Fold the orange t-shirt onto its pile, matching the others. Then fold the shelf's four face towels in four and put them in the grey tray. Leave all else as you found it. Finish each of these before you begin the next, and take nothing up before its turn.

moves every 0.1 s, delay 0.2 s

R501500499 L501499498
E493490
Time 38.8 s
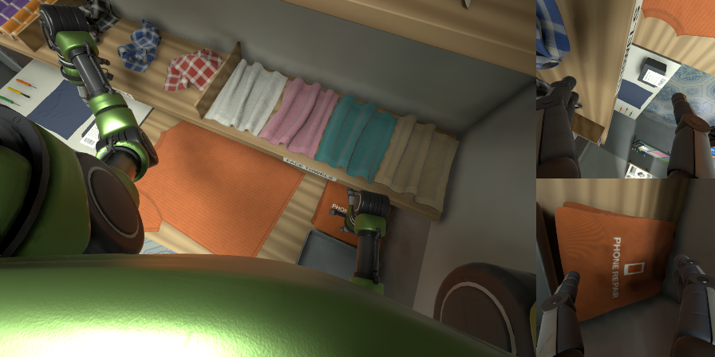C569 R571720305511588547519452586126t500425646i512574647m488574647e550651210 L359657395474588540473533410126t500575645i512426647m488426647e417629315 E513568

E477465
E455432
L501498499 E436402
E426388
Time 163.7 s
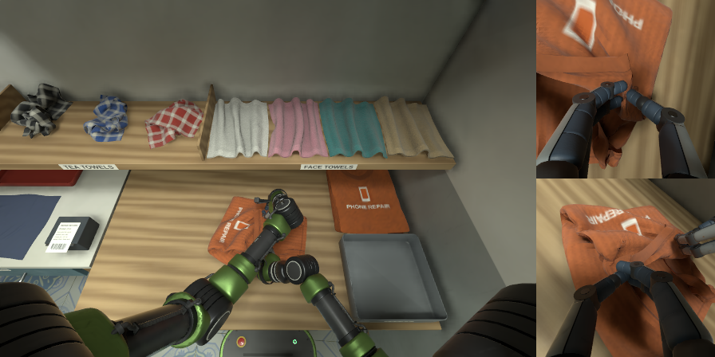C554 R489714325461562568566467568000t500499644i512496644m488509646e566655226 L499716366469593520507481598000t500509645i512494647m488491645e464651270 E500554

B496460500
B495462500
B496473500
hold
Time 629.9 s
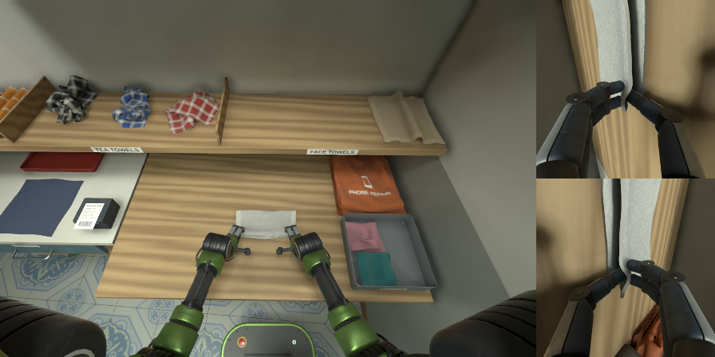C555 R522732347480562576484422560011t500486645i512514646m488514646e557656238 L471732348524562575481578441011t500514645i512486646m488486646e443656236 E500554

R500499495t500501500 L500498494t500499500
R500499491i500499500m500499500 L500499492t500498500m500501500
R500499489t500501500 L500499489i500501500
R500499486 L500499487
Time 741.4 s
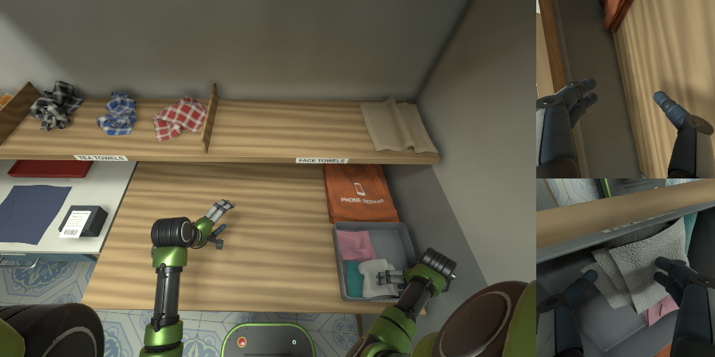C555 R607732299460591507410459515079t500452645i512548646m488547647e550658241 L462684342550550571471587460079t500549646i512452647m488453647e443656225 E500554

R499500490t500498500
R499500490
R499501491
R499501492
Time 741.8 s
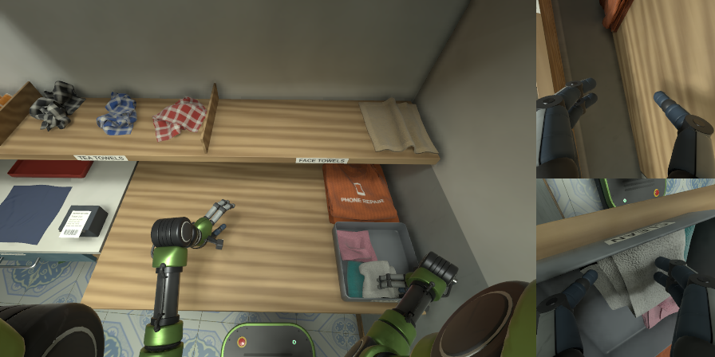C555 R606732297460591507410459515079t500451645i512548646m488547647e548658240 L462684342550550571471587460079t500549646i512452647m488453647e443656225 E500554

hold
R499500496
hold
hold
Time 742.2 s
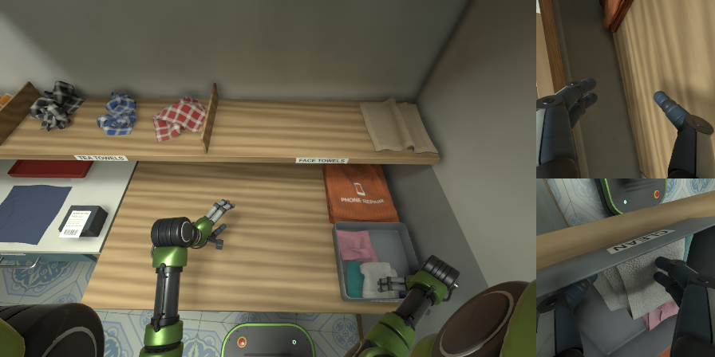C555 R606732295460591507410459515079t500451645i512548646m488547647e547658239 L462684342550550571471587460079t500549646i512452647m488453647e443656225 E500554

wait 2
R500497500
R500493500
R500488502t500499500
R500483504500499500500
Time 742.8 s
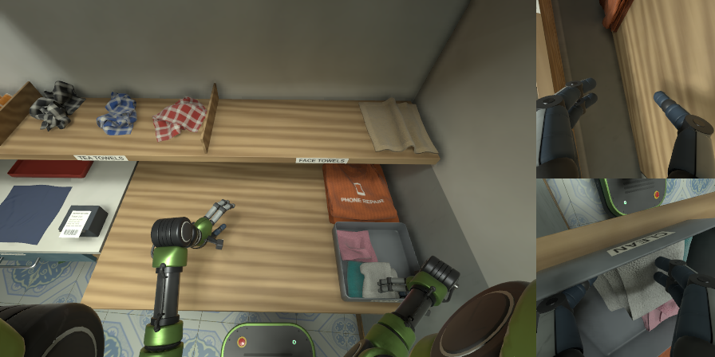C555 R606732294460591507410459515079t500451645i512548646m488547647e547658239 L462684342550550571471587460079t500549646i512452647m488453647e443656225 E500554

R499478508500498501500t500501500
R498474512500498502500
R497473516500498502500
R497475519500497502500
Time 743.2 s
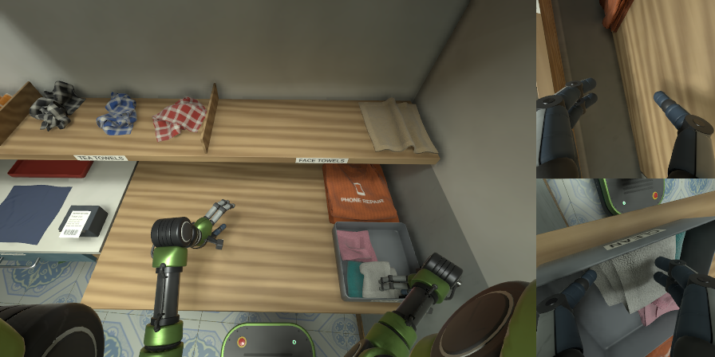C555 R606726296459591506410459514080t500450645i512548646m488547647e548658240 L462684342550550571471587460079t500549646i512452647m488453647e442656225 E500554

R497477522500497503500
R497479524501497503500
R497482523501497503500
R497485520501497503500
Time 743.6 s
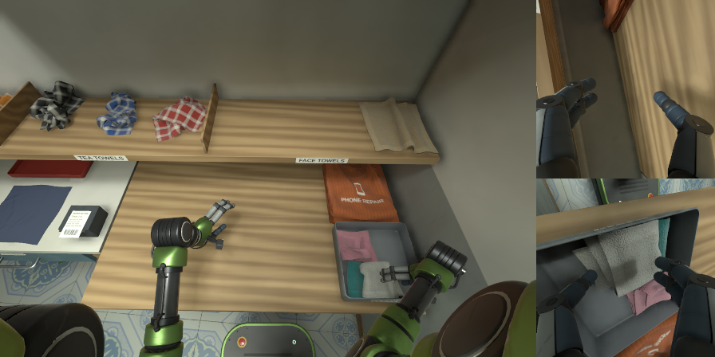C555 R605718302457590505411457511080t500451645i512548646m488547647e551658243 L462684342550550571471587460079t500549646i512452647m488453647e443656225 E500554

R497489517
R498492513500498501500
R499495508500499501500
R499497503
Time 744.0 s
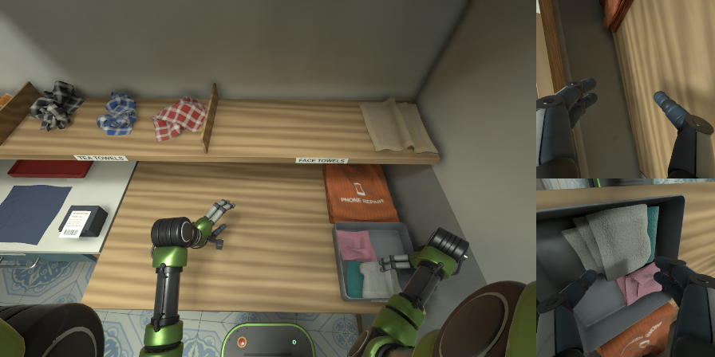C555 R604714309454589504411454508080t500451645i512548646m488547647e555658246 L462684342550550571471587460079t500549646i512452647m488453647e442656225 E500554

hold
hold
R500502498
R501505498
R501509497
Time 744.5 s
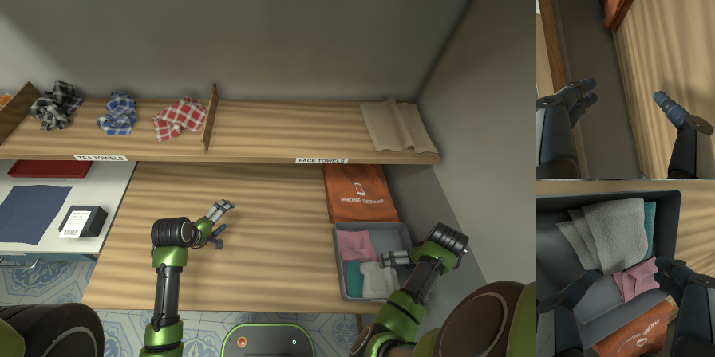C555 R604713310454589504412453508080t500451645i512548646m488547647e555658247 L462684342550550571471587460079t500549646i512452647m488453647e442656225 E500554

R502513496500500499500
R502517495
R502521495
R501523495500500499500
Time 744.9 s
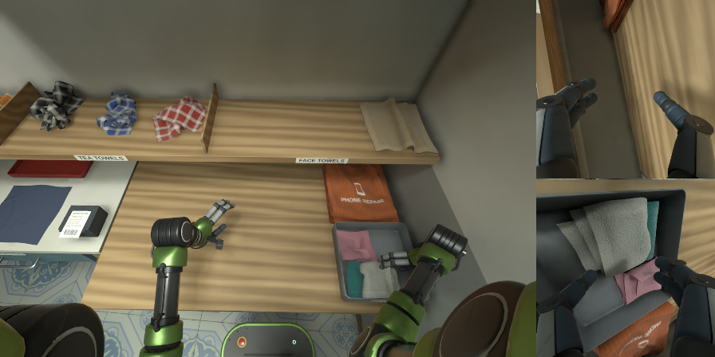C555 R605716310454589504412454508080t500451645i512548646m488547647e555658246 L462684342550550571471587460079t500549646i512452647m488453647e442656225 E500554

R501524496
R500522496
R499520497
R499515498
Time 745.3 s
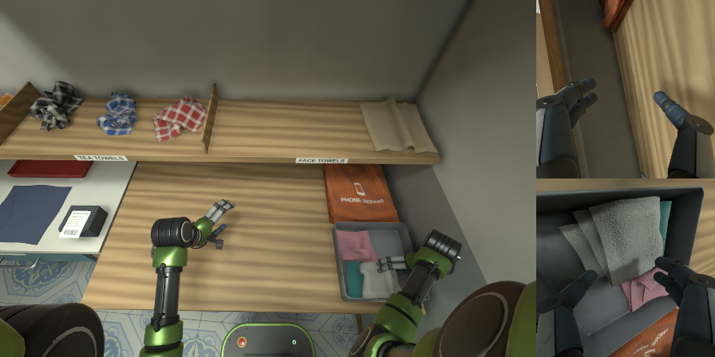C555 R605724309454589504411454508080t500451645i512548646m488547647e555658246 L462684342550550571471587460079t500549646i512452647m488453647e442656225 E500554

R499512498
hold
hold
hold
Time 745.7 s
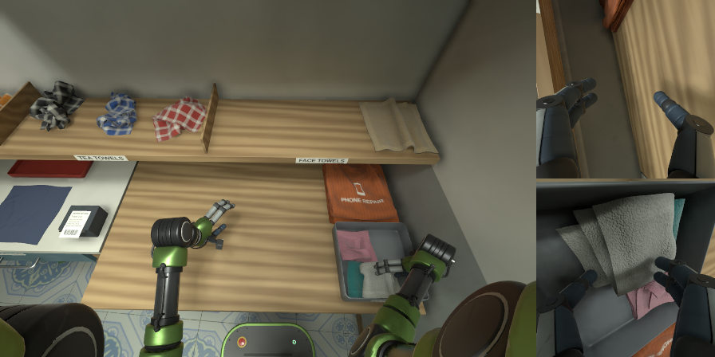C555 R605729308455589504411455508080t500451645i512548646m488547647e555658246 L462684342550550571471587460079t500549646i512452647m488453647e442656225 E500554

hold
R499500500
R499501501
R498502502
R497502503501500500500
R495501504
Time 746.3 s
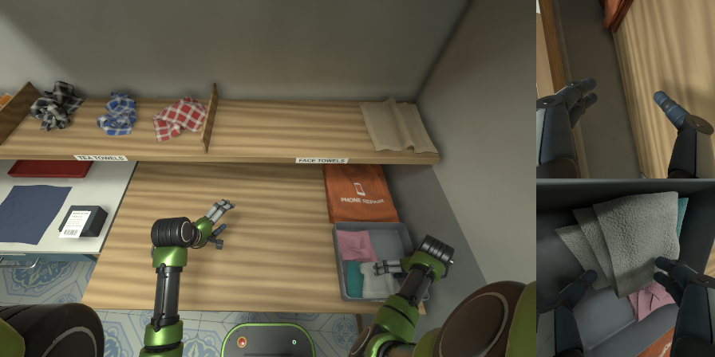C555 R605730308455589504411455508079t500451645i512548646m488547647e555658247 L462684342550550571471587460079t500549646i512452647m488453647e442656225 E500554

R493501504
R491500504
R490500503
R490499502
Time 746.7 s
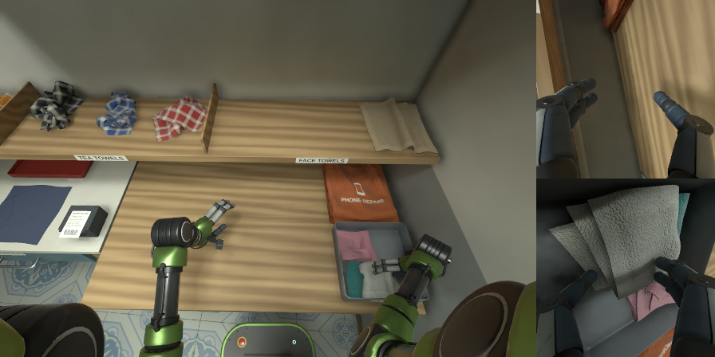C555 R603730310455589504411455507079t500451645i512548646m488547647e555658246 L462684342550550571471587460079t500549646i512452647m488453647e442656225 E500554

R490498500
R491497499
R492497499500500500500
R494497499
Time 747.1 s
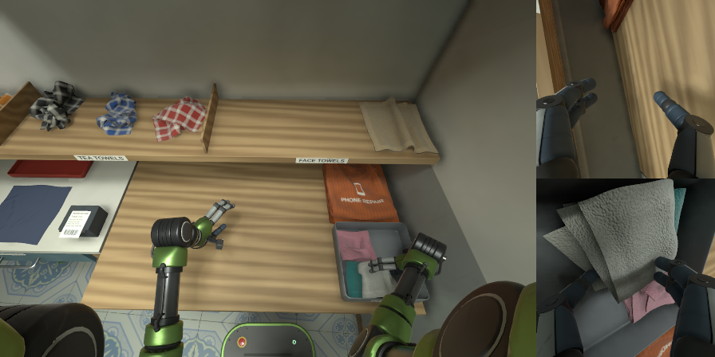C555 R600730311455589504411455507079t500451645i512547646m488547647e554658245 L462684342550550571471587460079t500549646i512452647m488453647e442656225 E500554

R496497500
R497497500
hold
R499499499
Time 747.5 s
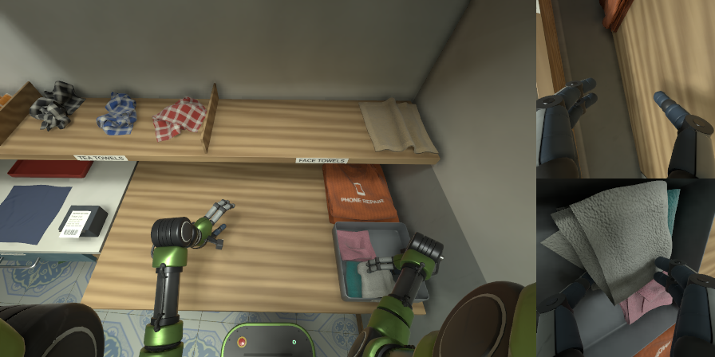C555 R599729311455589504411455507079t500451645i512547646m488547647e553658245 L462684342550550571471587460079t500549646i512452647m488453647e442656225 E500554

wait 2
R500498499
R500497499
R500496498
R500495498
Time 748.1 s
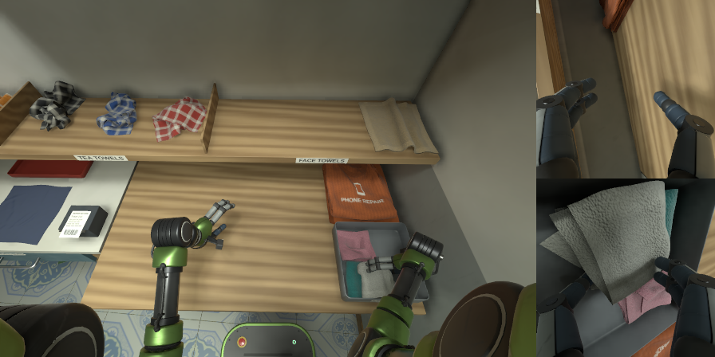C555 R599729311455589504411455507079t500451645i512547646m488547647e553658244 L462684342550550571471587460079t500549646i512452647m488453647e442656225 E500554

R500493497
R500492497
R500491497
R499491497500500501500
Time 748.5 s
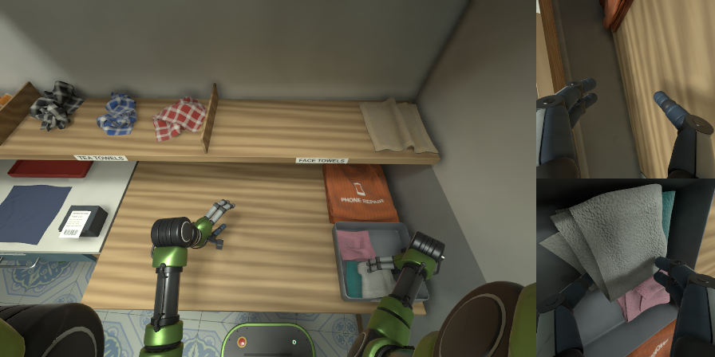C555 R599727310455589504411455507079t500451645i512547646m488547647e553658244 L462684342550550571471587460079t500549646i512452647m488453647e442656225 E500554

R498492497
R497492497500500502500
R497493497500500502500
R496494497
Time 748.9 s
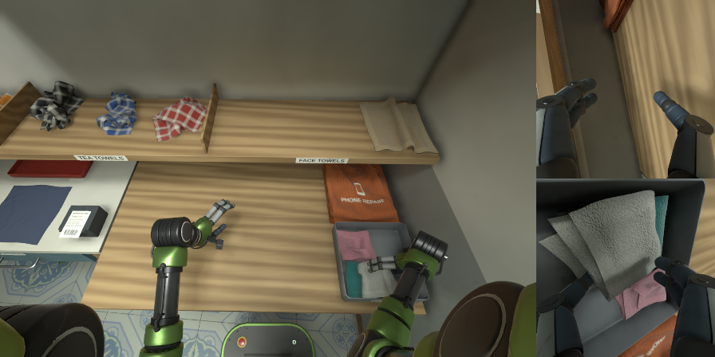C555 R598725310454589504412454507079t500451645i512547646m488547647e552658244 L462684342550550571471587460079t500549646i512452647m488453647e442656225 E500554

R496495497
R497496498500500501500
hold
hold
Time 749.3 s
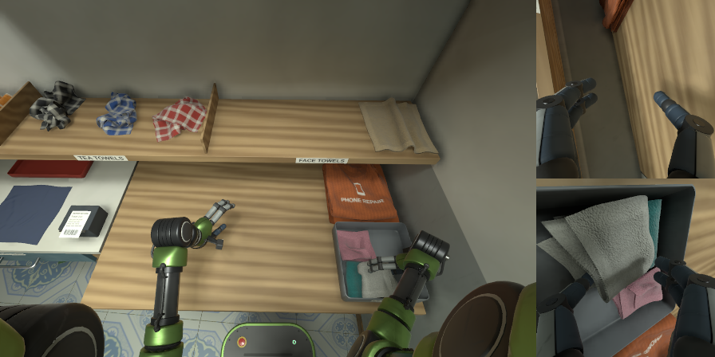C555 R597723309453588504412453507079t500451645i512547646m488547647e552658243 L462684342550550571471587460079t500549646i512452647m488453647e442656225 E500554

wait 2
R500500499t500505500i500495500m500495500
R501501498500500501500
R502502498t500505500i500495500m500495500
R502502497t500505500i500495500m500495500
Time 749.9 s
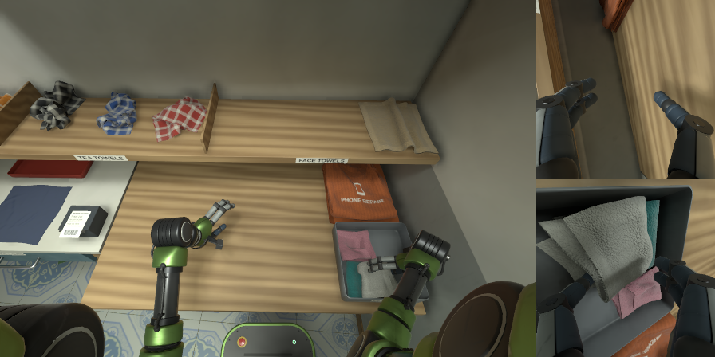C555 R597723309452588504412452507075t500453645i512545646m488545647e552658243 L462684342550550571471587460079t500549646i512452647m488453647e442656225 E500554

R502502497500500501500t500505500i500495500m500495500
Rt500505500i500495500m500495500
R501501497t500505500i500495500m500495500
R501502497500500501500t500505500i500495500m500495500
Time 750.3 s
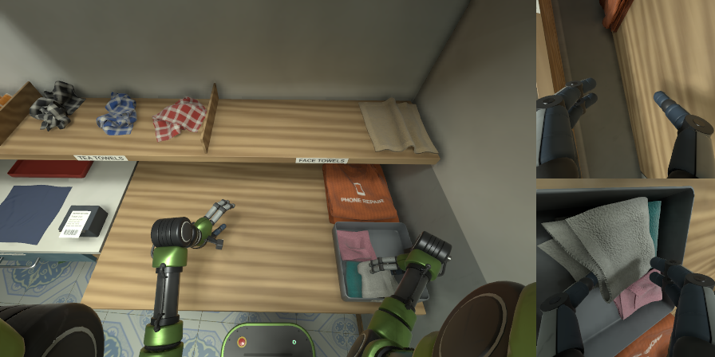C555 R598724309451587504413451507064t500459645i512540646m488540647e552658244 L462684342550550571471587460079t500549646i512452647m488453647e442656225 E500554

R501502497t500505500i500495500m500495500
R502502497t500505500i500495500m500495500
Rt500505500i500495500m500495500
R502502497501500501500t500505500i500495500m500495500
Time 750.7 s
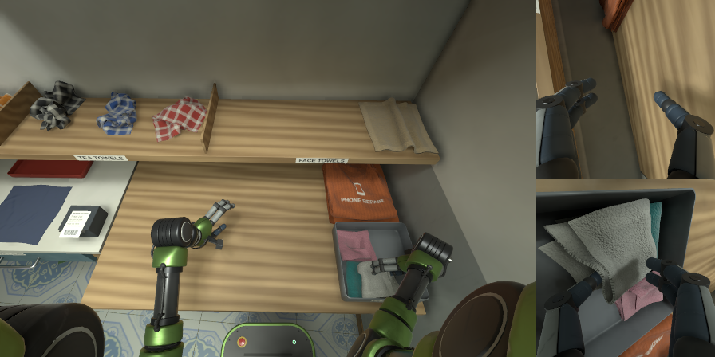C555 R598724308450587504414450507053t500465646i512534646m488534647e553658244 L462684342550550571471587460079t500549646i512452647m488453647e442656225 E500554

Rt500505500i500495500m500495500
R502502497t500505500i500495500m500495500
R501502498500500501500t500505500i500495500m500495500
R501502498t500505500i500495500m500495500
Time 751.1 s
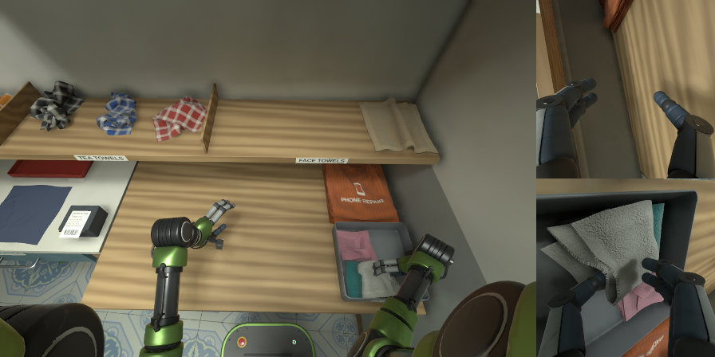C555 R599725308450586505414449507042t500470646i512529646m488529647e553658244 L462684342550550571471587460079t500549646i512452647m488453647e442656225 E500554

R501502498t500505500i500495500m500495500
R502501497500500501500t500505500i500495500m500495500
R502501497t500505500i500495500m500495500
R502502497t500505500i500495500m500495500
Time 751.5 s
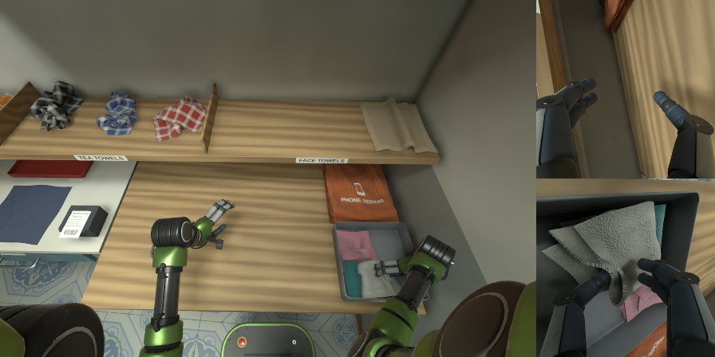C555 R599726307449586504414449507030t500476646i512523646m488523647e553658245 L462684342550550571471587460079t500549646i512452647m488453647e442656225 E500554

Rt500505500i500495500m500495500
R502502497500500501500t500505500i500495500m500495500
R502502498t500505500i500495500m500495500
R503502498t500505500i500495500m500495500
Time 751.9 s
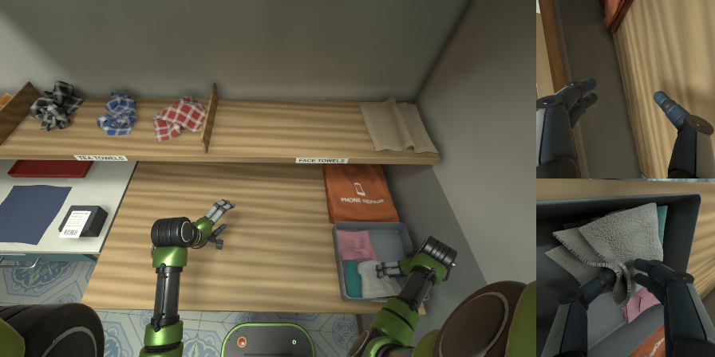C555 R600727307448585504415448507019t500482646i512517646m488517647e554658245 L462684342550550571471587460079t500549646i512452647m488453647e442656225 E500554

R503502499t500505500i500495500m500495500
R503501499t500505500i500495500m500494500
R502501499t500505500i500495500m500494500
Rt500506500i500495500m500494500
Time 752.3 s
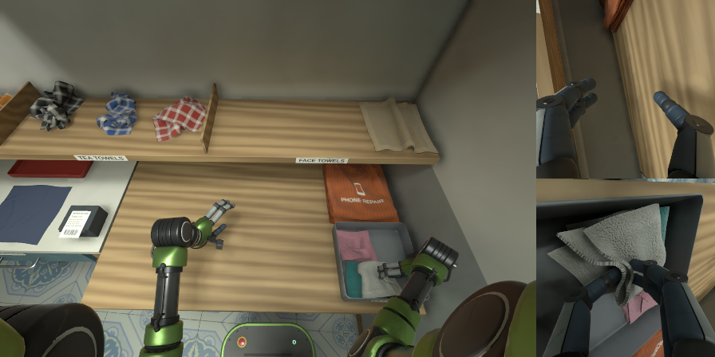C555 R601727306447585504415447507008t500487646i512512647m488512647e554658246 L462684342550550571471587460079t500549646i512452647m488453647e442656225 E500554

Rt500507499i500494500m500493499
Rt500502499i500494500m500492499
Ri500492499m500495498
Ri500491498
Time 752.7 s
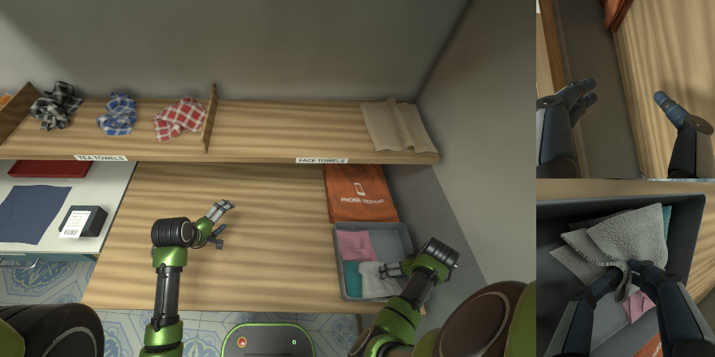C555 R601728306448585504415447507003t500489647i512509648m488510649e555658246 L462684342550550571471587460079t500549646i512452647m488453647e442656225 E500554

Rt500510496i500494497m500492496
Rt500518492i500489494m500486494
Rt500525488i500484491m500481491
Rt500525487i500482491m500479490
Ri500482491
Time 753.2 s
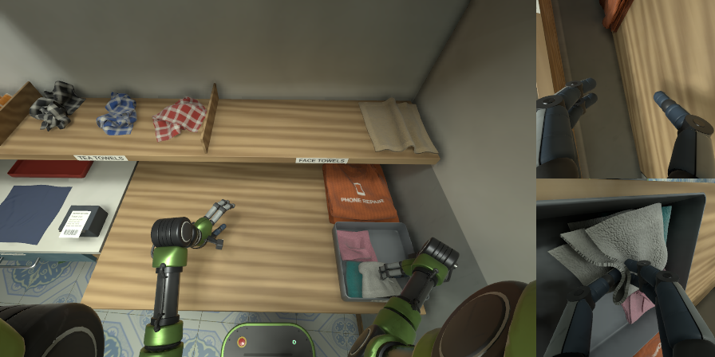C555 R601728306448585504415447507001t500489646i512506647m488508648e555658246 L462684342550550571471587460079t500549646i512452647m488453647e442656225 E500554

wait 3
R500497499
R500495499500500499500
R501493499
R502491499501500498500
R503491500501499497500
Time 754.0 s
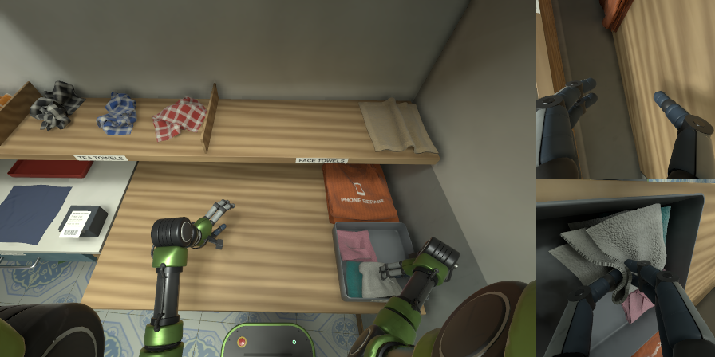C555 R602727306448585504415448507000t500490646i512506647m488508648e554658245 L462684342550550571471587460079t500549646i512452647m488453647e442656225 E500554

R505492500
R507494501500500497500
R509497501500500496500
R510500501500500496500
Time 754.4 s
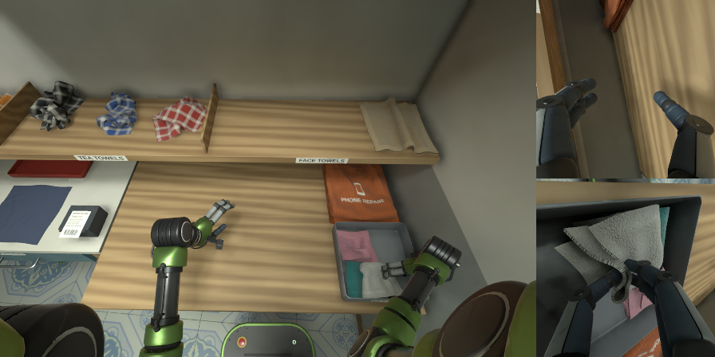C555 R603725306450586504414450506000t500490646i512506647m488508648e554658245 L462684342550550571471587460079t500549646i512452647m488453647e442656225 E500554

R511502500500500495500
R510503500499500496500
R509505500499500496500
R507507500500500497500
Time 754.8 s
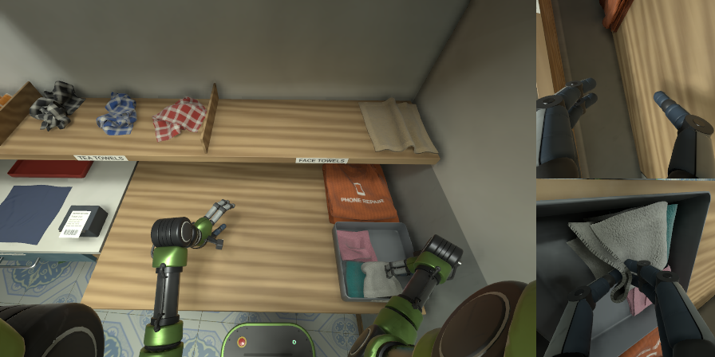C555 R606725307454589504412454507000t500490646i512506647m488508648e555658246 L462684342550550571471587460079t500549646i512452647m488453647e442656225 E500554

R507509500500500497500
R505509499
R504508500500500498500
R502507499500500498500
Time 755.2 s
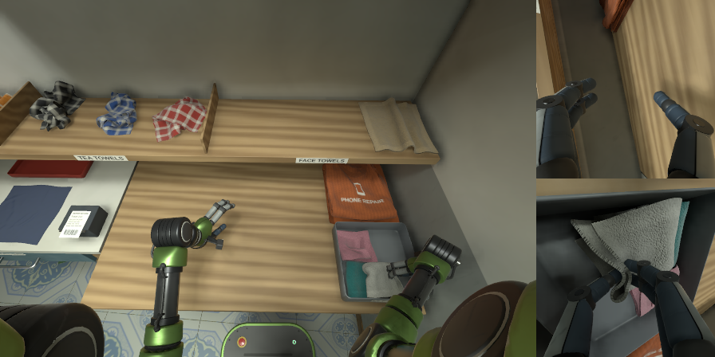C555 R609727307457590504410457507000t500490646i512506647m488508648e556658247 L462684342550550571471587460079t500549646i512452647m488453647e442656225 E500554

R501506499
hold
hold
R500500499
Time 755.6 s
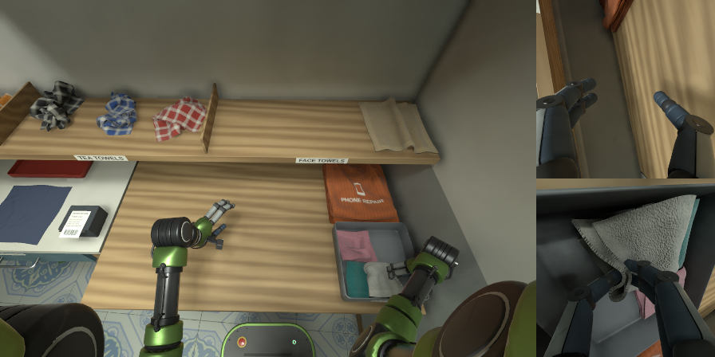C555 R610730307458591503409458507000t500490646i512506647m488508648e556658247 L462684342550550571471587460079t500549646i512452647m488453647e442656225 E500554

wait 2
R501502500500501497500
R502504500500501495500
R502506500499501492500
R502506500499500492500
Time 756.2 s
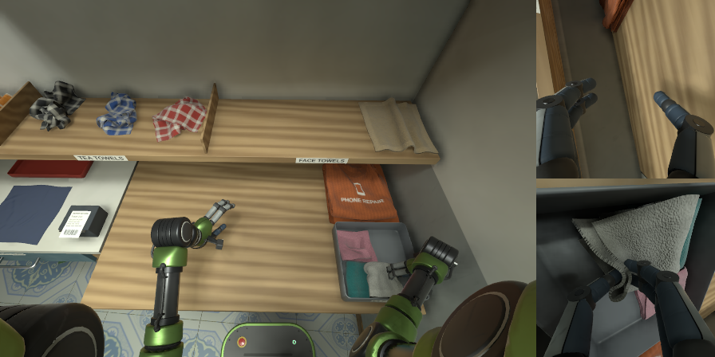C555 R610730307459591504409459507000t500490646i512506647m488508648e556658247 L462684342550550571471587460079t500549646i512452647m488453647e442656225 E500554

hold
R500502499500500496500
hold
hold
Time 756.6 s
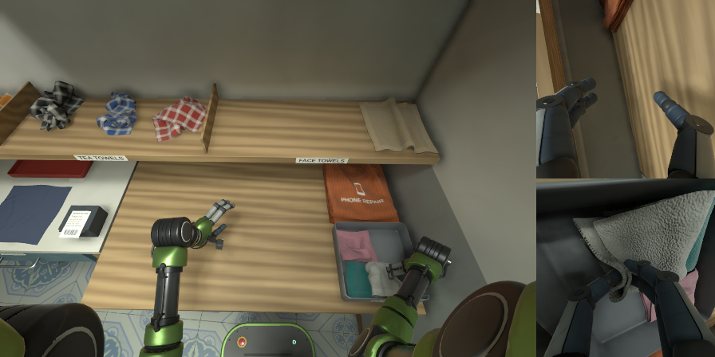C555 R611732308467594503406467508000t500490646i512506647m488508648e554658246 L462684342550550571471587460079t500549646i512452647m488453647e442656225 E500554

R500500499
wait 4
R500501499500500498500t500521489i500486493m500483492
R500501498500500496500t500508495i500498497m500496496
R501501498499500494500t500493498i500512499m500510498
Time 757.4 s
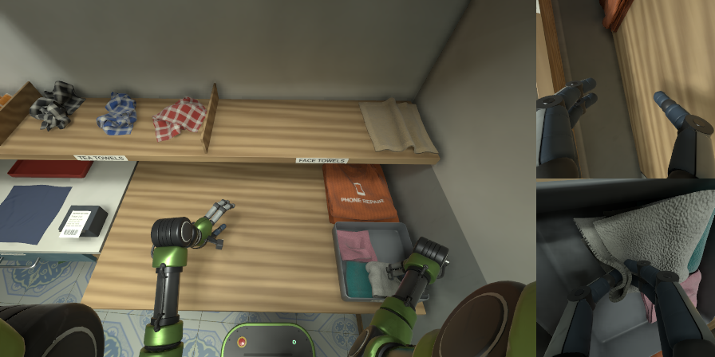C555 R611732307468595503406468508000t500490646i512506647m488507648e554658245 L462684342550550571471587460079t500549646i512452647m488453647e443656225 E500554

R502501499499500493500t500487499i500516500m500515499
R503500499499500492500t500485500i500517500m500515500
R502500499500500492500t500490501i500514501m500513501
R502499499500500492500t500497500i500505500m500509500
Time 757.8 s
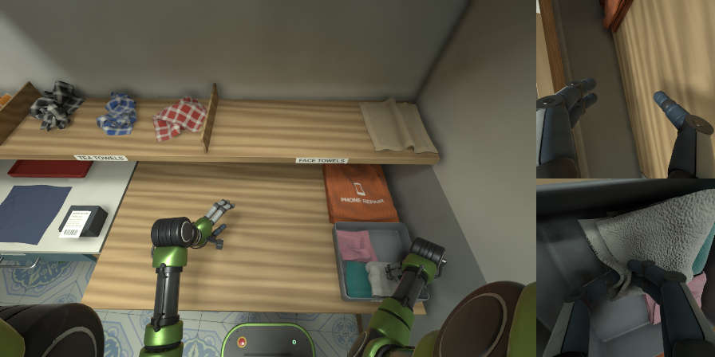C555 R612733307474596502404474508018t500482645i512516646m488517646e553658244 L462684342550550571471587460079t500549646i512452647m488453647e442656225 E500554

R503499498500500492500i500500501m500506500
R503499499499500492500t500501500i500498500
R503499499499500493500i500498500m500501500
R503499499m500499501
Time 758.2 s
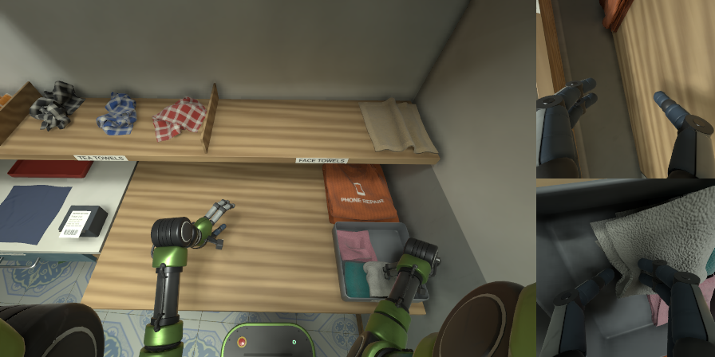C555 R613733307482598502402482508033t500476645i512524647m488527646e551658242 L462684342550550571471587460079t500549646i512452647m488453647e442656225 E500554

R503500499500500497500m500498501
R502500499m500497501
Rm500496500
Rm500496500
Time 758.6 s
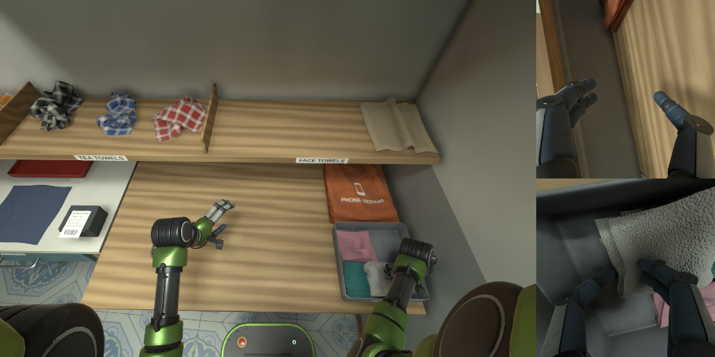C555 R614733307488599501401488508032t500476645i512523647m488527647e551658242 L462684342550550571471587460079t500549646i512452647m488453647e443656225 E500554

Rm500496500
hold
Rm500497499
R500499499t500495500i500504500m500502499
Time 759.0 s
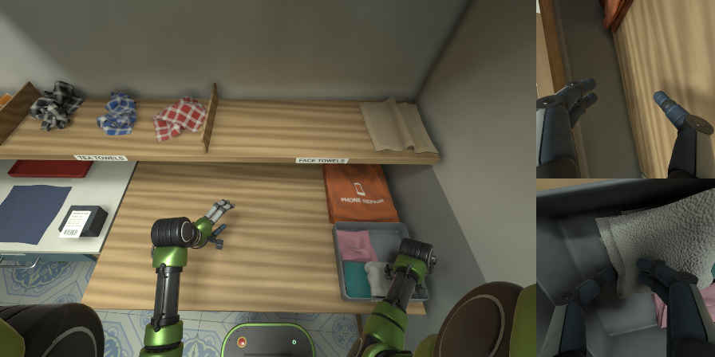C555 R614733307488599501401488508030t500476645i512523647m488524647e551658242 L462684342550550571471587460079t500549646i512452647m488453647e443656225 E500554

R499496499500500502500t500487500i500513500m500513499
R499491499500500503500t500479500i500521500m500525499
R498484499501500506500m500526499
R496479500501500508500m500515500
R493473501501500512500m500503500
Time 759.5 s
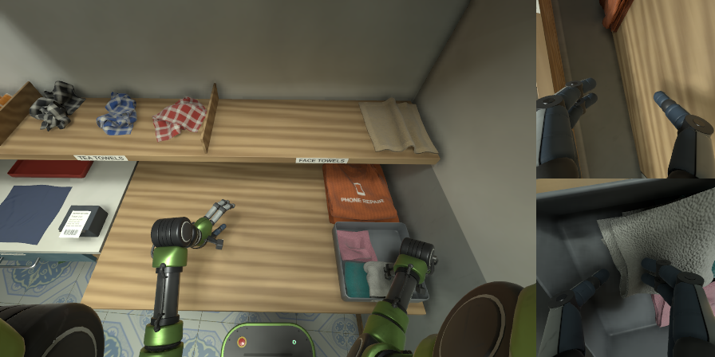C555 R614731307486599501401486508059t500461646i512537647m488538646e551658242 L462684342550550571471587460079t500549646i512452647m488453647e443656225 E500554

R490468503501500515500m500497501
R487465506501499516500
R486466508501498516500
R485470509501498515500m500499500
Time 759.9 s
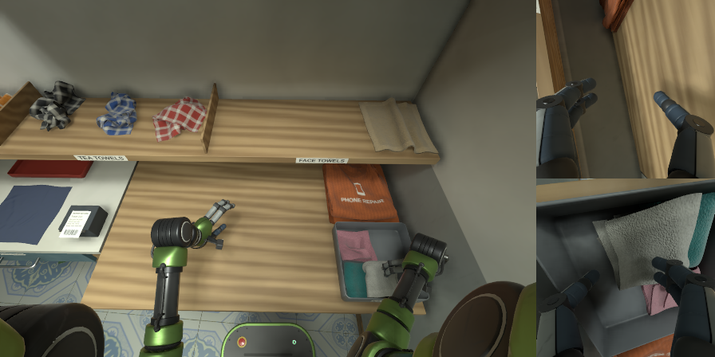C555 R612724307476597502403476508073t500455645i512544647m488546646e552658243 L462684342550550571471587460079t500549646i512452647m488453647e443656225 E500554

R486475509501499513500
R488481507501499510500
R490486505501499508500
R494491503
